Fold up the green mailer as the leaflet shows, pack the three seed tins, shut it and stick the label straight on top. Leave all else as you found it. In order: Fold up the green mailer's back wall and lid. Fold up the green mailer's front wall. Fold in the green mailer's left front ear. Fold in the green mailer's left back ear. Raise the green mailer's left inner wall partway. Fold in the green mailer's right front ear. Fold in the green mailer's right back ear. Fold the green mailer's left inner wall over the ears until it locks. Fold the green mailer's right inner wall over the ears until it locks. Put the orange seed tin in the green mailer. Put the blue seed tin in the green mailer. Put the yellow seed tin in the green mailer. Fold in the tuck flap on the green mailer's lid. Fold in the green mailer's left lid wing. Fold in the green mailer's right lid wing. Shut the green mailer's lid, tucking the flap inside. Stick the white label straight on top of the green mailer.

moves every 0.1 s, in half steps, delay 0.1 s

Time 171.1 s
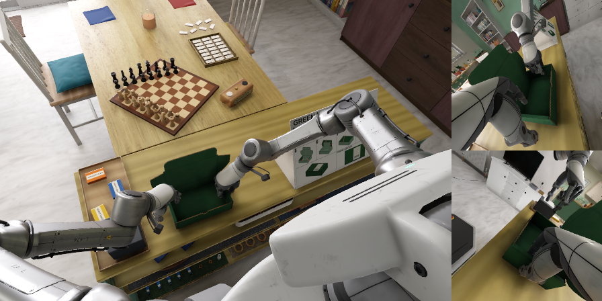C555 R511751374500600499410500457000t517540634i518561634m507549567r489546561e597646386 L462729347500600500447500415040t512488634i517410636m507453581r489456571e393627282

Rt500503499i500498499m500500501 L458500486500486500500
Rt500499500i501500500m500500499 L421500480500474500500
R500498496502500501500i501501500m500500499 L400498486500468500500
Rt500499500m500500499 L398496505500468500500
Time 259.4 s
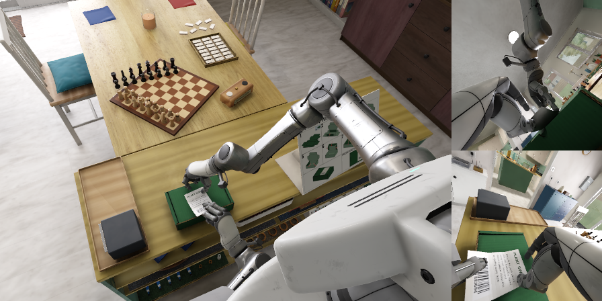C555 R483740373495599487403499526020t514525633i517576635m507547580r489543572e575635389 L493734350431541559517589458010t515468634i516430635m507453580r489456571e476709244

Ri499508501 L498500499
Rt499493502
Rt499492502i499509501
Ri498509501
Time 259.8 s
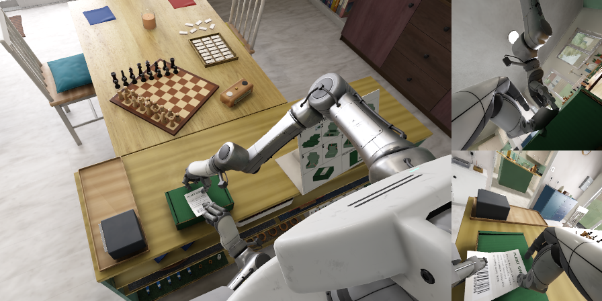C555 R483740373495599487403499526020t514525634i517576635m507547580r489543572e575635389 L493734350431541559517589458011t515469634i516430635m507453580r489456571e476709244

Rt499491501i499508500
L499500502t500498500
Rt498490501i499506500 L497502505t501495500i500504500
L496502509
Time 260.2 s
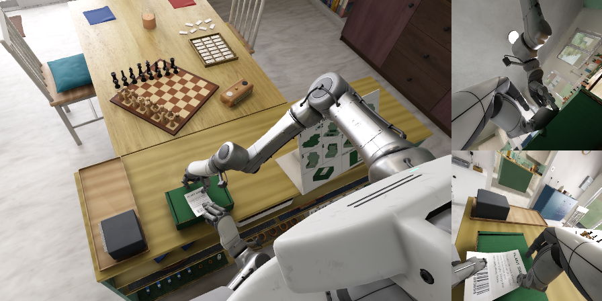C555 R482740373495599487403499526024t514525634i516582635m507547580r489543572e575635389 L493734350431541559517589458011t515468634i516430635m507453580r489456571e476709244

Rt498490501i499503501 L495504511t501495500i501504500
Rt498489501i499502501 L495504511t501496500i501504500
Ri500502501 Lt501496500i501504500
Ri500502500 Lt501496500i500504500
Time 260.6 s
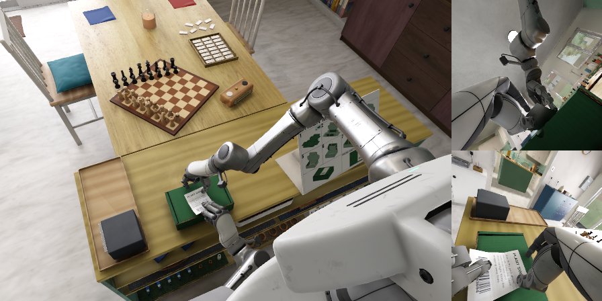C555 R482740373495599487403499526024t514524634i515582636m507547580r489543572e575635389 L492735352431541559517589458003t516462634i517435635m507453581r489456571e476709246

Ri500501500 Lt501496500i500504500
Rt498489501 Lt501496500i500504500
Lt500496500i500504500
Rt498488501i501500500 Lt501496500i501505500
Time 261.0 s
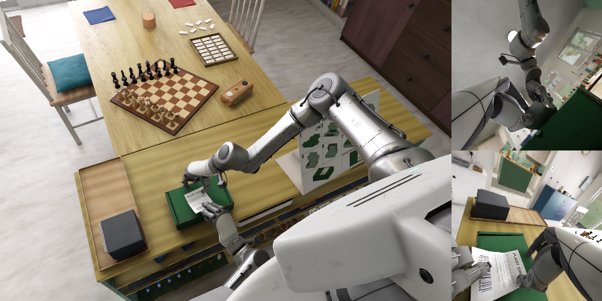C555 R482740373495599487403499526025t514524634i516582636m507547580r489543572e575635389 L492735352431541559517589458000t517458634i517439635m507453581r489456571e476709246

Ri501499500 Lt500498500
Lt500493497i501507497m500500499r500500499
Rt498488500 Lt501485494i502515493m500500496r500500497
Ri500498500 Lt502479491i503520490
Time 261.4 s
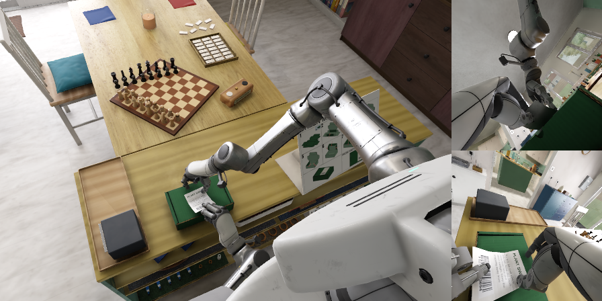C555 R482740373495599487404499526025t514523634i516581636m507547580r489543572e575635389 L492735352431541559517589458000t517456635i518442636m507453580r489456571e476709246

Rt498488500 Lt502480491m500500496r500500497
Ri500498500 Lt502480492m500500497r500500497
R509516500t498486501i501502500 Lt502482492m500500497r500500497
R509504500t497482500i500506500 Lt502482493m500500497r500500497
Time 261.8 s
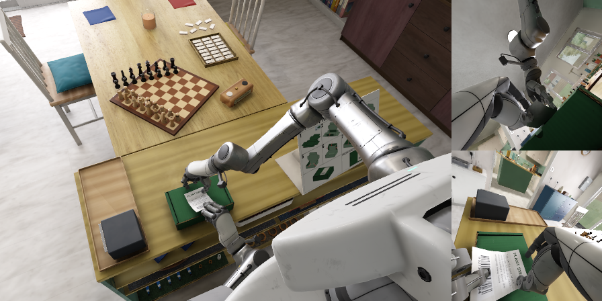C555 R482740373495599487403498526027t514521633i516581635m507547580r489543572e575636389 L492735352431541559517589458000t518454633i524443635m507453576r489456567e476709246

R510488498t496477500i500511500 Lt502482493m500500497r500499497
R511470496502498501500t497478498i500514500e507470508 Lt503483493i498519491m500500497r500499497
R518458495502496501500t499494499i500513500e510454511 Lm500500497r500499497
R542470491505488498500t500501500i500510500e526464510
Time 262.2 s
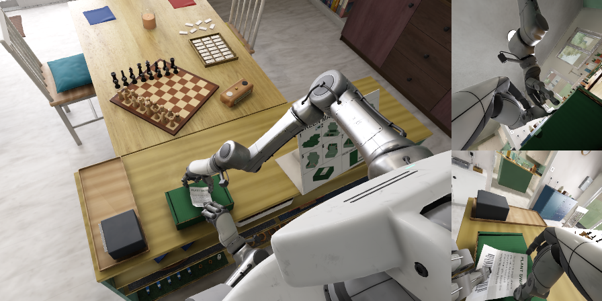C555 R484738374495599487403498526053t510499634i516591636m507547580r489543572e576632390 L492735353431541559517589458000t518453633i522443635m507453572r489455563e476709246

R570488487508480497500t500502501i499508500e545478508 Lt504481492i504518492m500499497r500499498
R586496488511478496500i500505500e559484506
R588500487511478496500e560484504
R587500486509476495500e559484502
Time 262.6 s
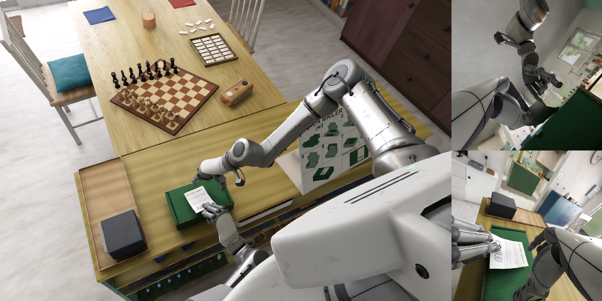C555 R494734372497600492401498516059t510499634i516602636m507547580r489543572e585626392 L492735352431541559517589458000t518454634i518443635m507452569r489454561e476709246

R584502487510478494500t500501500
R568508488507484494500
R547516489504490497500
R525520490501494498500
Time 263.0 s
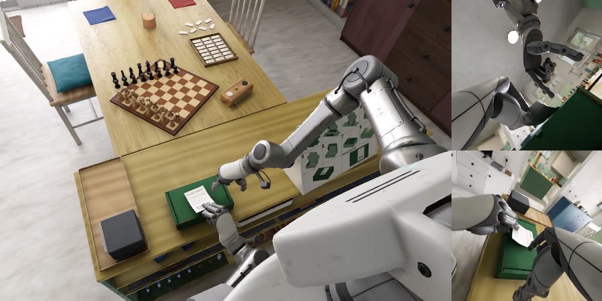C555 R513734370501600499400501500060t510499634i516603636m507547580r489543572e596623392 L492735352431541559517589458000t518454634i518443635m507452568r489454561e476709246

R512522494
R503520495
R500516496
R499512497
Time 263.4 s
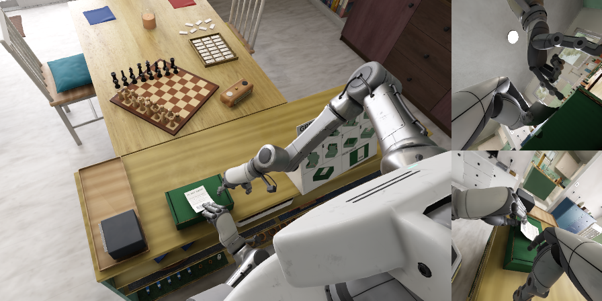C555 R517739369502600500400502497060t510499634i516603636m507547580r489543572e599627391 L492735352431541559517589458000t518454634i518443635m507452568r489454561e476709246

R499512497
R499508497
hold
R500506500
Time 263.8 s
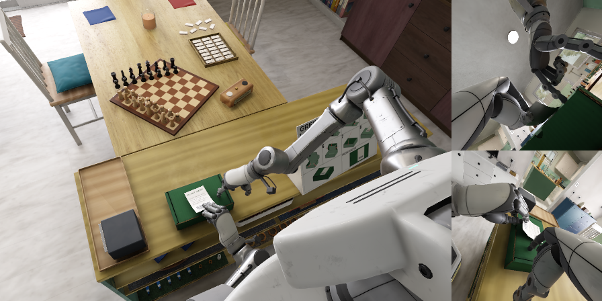C555 R517741369501600500400501497059t510499634i516603636m507547580r489543572e600630390 L492735352431541559517589458000t518454634i518443635m507452568r489454561e476709246

hold
L498498499
L496486505
L494474508
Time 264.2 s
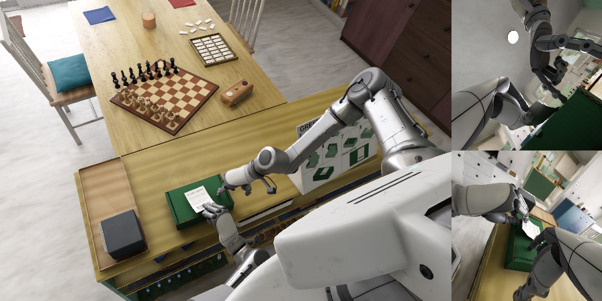C555 R517741369500600500400500497060t510499634i516603636m507547580r489543572e601630390 L492735352431541559517589458000t518454634i518443635m507452568r489454561e476709246

L492468512e487500509
L492468512
L491468514
L490466513
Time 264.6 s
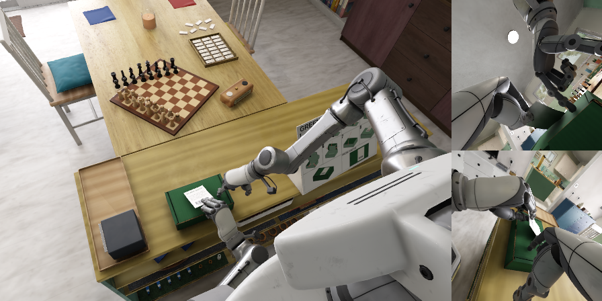C555 R517741369500600500400500497060t510499634i516603636m507547580r489543572e601631390 L491729355431541559517589457000t518454634i518443635m507452568r489454561e474709247

L490466513
L492470512502500501500
L493488510510506502500
L494510504519510502500
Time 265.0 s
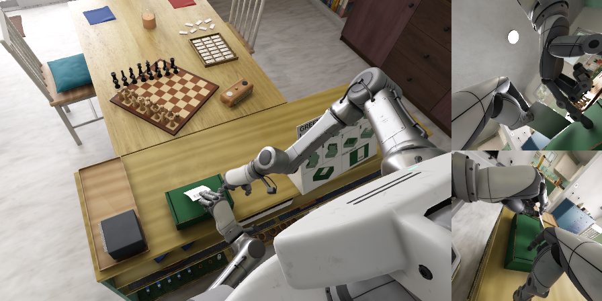C555 R517741369500600500400500497060t510499634i516603636m507547580r489543572e601631390 L489722358431541559517589458000t518454634i518443635m507452568r489454561e473709248

L494522499521512503500
L496522500519510502500
L497514501514508502500
L500506500
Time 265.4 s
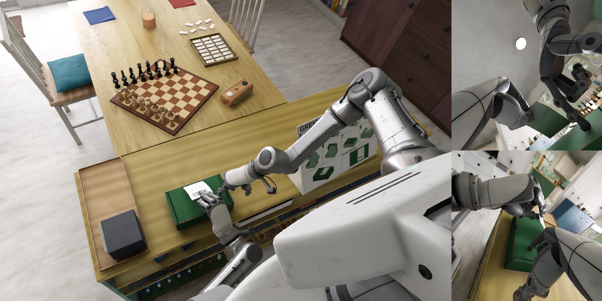C555 R517741369500600500400500497059t510499634i516603636m507547580r489543572e601631390 L488725359435531569512594469000t518454634i518443635m507452568r489454561e469708249

hold
Ri499500499 L499500497
hold
hold
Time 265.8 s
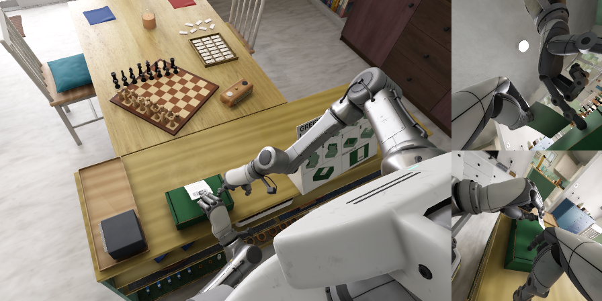C555 R517741369500600500400500497060t510499634i516603635m507547580r489543572e601631390 L489726360436529571511595471000t518454634i518443635m507452568r489454561e469708250

L499510497502500496500
L498520495503498495500e504500511
Ri500500501 L501530489
L506534483
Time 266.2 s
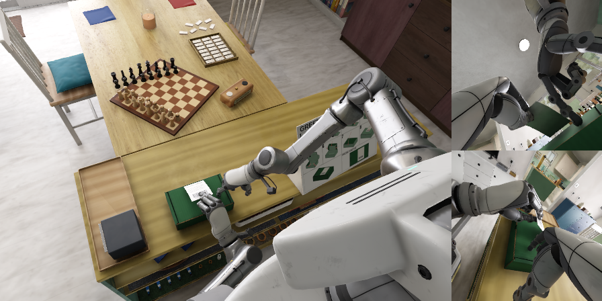C555 R517741369500600500400500497060t510499634i516603634m507547580r489543572e601631390 L489728359436529571513595472000t518454634i518443635m507452568r489454561e470708251

L507538481
L505536485
L502524490
hold
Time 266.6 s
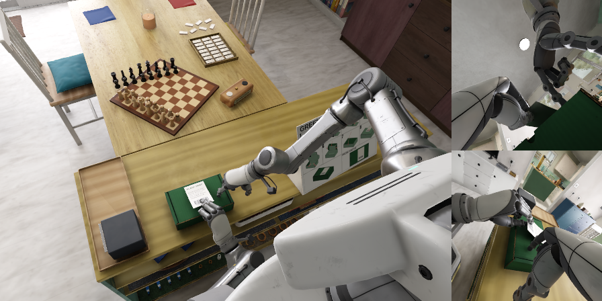C555 R517741369500600500400500497060t510499634i516603635m507547580r489543572e601630390 L490736356436529571513595473000t518454634i518443635m507452568r489454561e473709251

hold
hold
R499496497
R498486499
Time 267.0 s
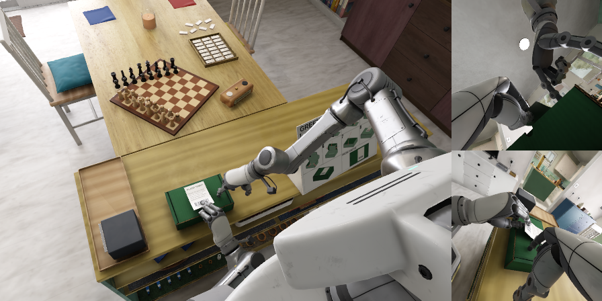C555 R517741369500600500400500497060t510499634i516603636m507547580r489543572e601630390 L490737356436529571513595472000t518454634i518443635m507452568r489454561e473709251

R492472512
R483464525
R467470533 Lt502481492r500499500
R448482535 Lt502481492
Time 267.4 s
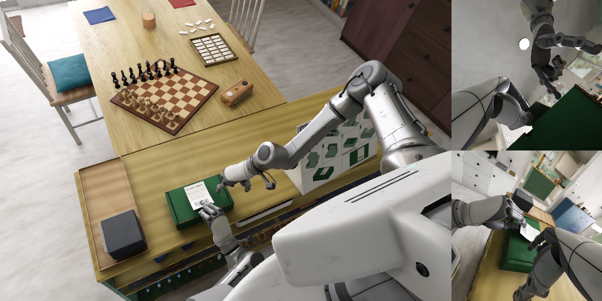C555 R515736372501600500400501497060t510499634i516603635m507547580r489543572e599625391 L490737356436529571513595472000t518454634i518443635m507452568r489454561e473709251

R433492528 Lt502481492
R430500517 Lt502481492
R432506499 Lt502481492
R441512485 Lt502481492
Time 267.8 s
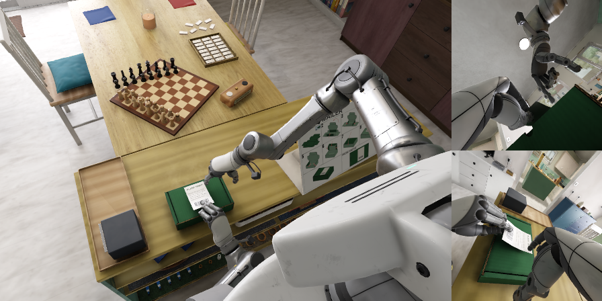C555 R505734378502600499400502497060t510499634i516603635m507547580r489543572e588623392 L490737356436529571513595472000t518454634i518443635m507452568r489453560e473709251

R463516485 Lt502481492
R487520494 Lt502481492
R499520497 Lt502481492
R501516498 Lt502481492
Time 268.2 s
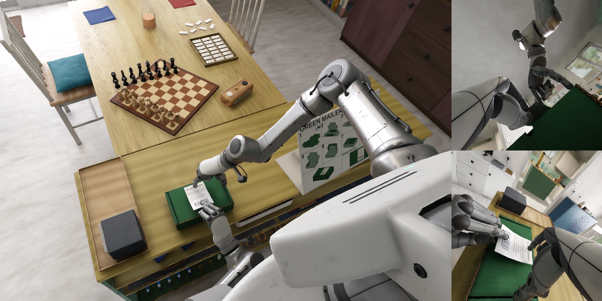C555 R495738376502600500400502497060t510499634i516603635m507547580r489543572e580627391 L490737356436530571513595472000t518454634i518443635m507452568r489453560e473709251

R501514498 Lt502481492
R501514498 Lt502481492
R504514497 Lt502481492
Lt502481492
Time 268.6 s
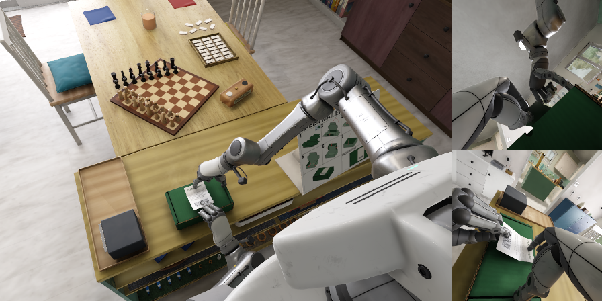C555 R495740376500600500400500497059t510499634i516603635m507547580r489543572e581630391 L490737356436529571513595472000t518454634i518443635m507452568r489453560e473709251

Ri501500500 Lt502481492
R501512498t500499500 Lt502481492
Lt501485494i502514494
L498498499498500499500t501495498i501505498
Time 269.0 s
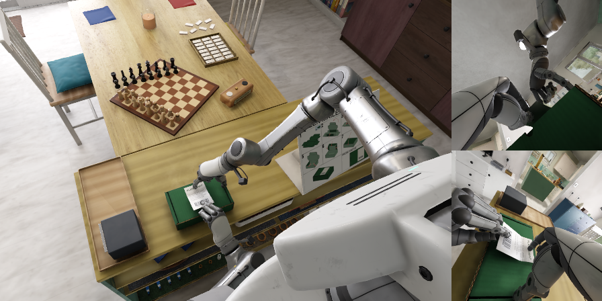C555 R495740376500600500400500497060t510499634i516603635m507547580r489543572e582631391 L490737356436529571513595472000t518454634i518443635m507452568r489453560e473709251

L498498499496500498500t500501500i500499500
L498498499495500497500
L498496499495500497500t500501500i500499500
L498494499495500497500t500501500i500499500
